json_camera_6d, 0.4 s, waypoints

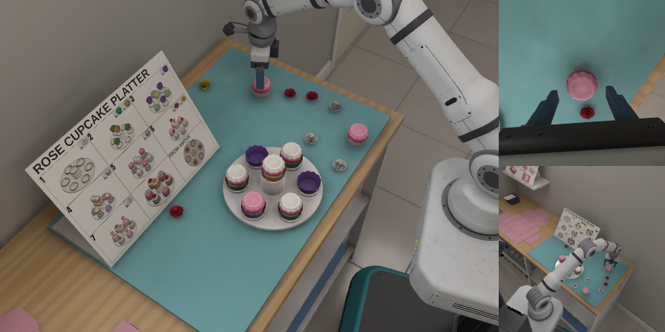R 34 -253 1453, 2 60 80, 12 -79 60, 71. Camera 1096, -1 -60 -80
{"arm": {"position": [0.034, -0.253, 1.453], "rotation": [-0.993, -0.081, 0.089, 0.118, -0.793, 0.597], "gripper": 0.071}}

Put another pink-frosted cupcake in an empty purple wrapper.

{"arm": {"position": [0.033, -0.246, 1.462], "rotation": [-0.993, -0.081, 0.089, 0.118, -0.794, 0.596], "gripper": 0.067}}
